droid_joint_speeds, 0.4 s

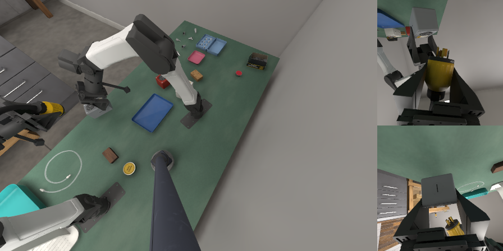R joints 36 23 90 36 65 -31, 405 13 83, 13 62 -77, -96 26 5, 60. L joints 0 -3 120 12 22 -53, 428 154 183, 28 -93 -23, 94 22 28, 54. Camera -122 -41 619, 25 -26 -93, -73 -68 0

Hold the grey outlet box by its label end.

[0.04, 0.21, -0.04, -0.11, -0.20, -0.42, 0.34, 0.00, 0.00, 0.00, 0.00, 0.00, 0.00, 0.41]
